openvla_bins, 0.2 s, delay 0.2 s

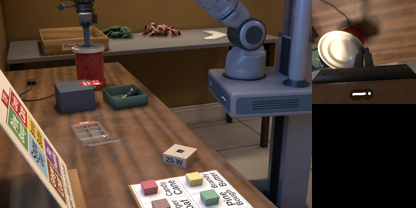R -268 -235 1535, 3 95 31, -20 -30 93, 4. Camera 421, -2 -95 -32

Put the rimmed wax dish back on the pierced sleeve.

128 128 128 128 128 128 48
